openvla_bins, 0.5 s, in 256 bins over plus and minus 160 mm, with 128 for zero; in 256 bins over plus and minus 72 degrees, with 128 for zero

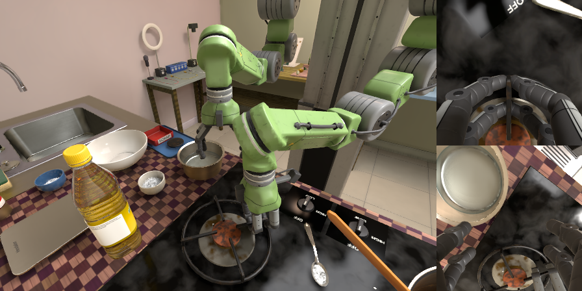R 12 13 558, 6 83 56, 100 -1 -8, 92, tips 18 -54 147, 18 54 147, -18 54 147, -18 -54 147. L 95 182 478, 11 82 56, 25 53 -81, 0, tips 18 6 146, 18 -9 146, -18 -3 144, -18 3 145. Base. Camera 444, -5 -83 -56

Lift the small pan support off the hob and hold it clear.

128 128 128 128 128 128 186 128 128 128 128 128 128 128 128 128 128 128 128 128 125 126 128 128 128 0 128 128 128 128 129 127 128 129 127 128 127 127 128 128 128
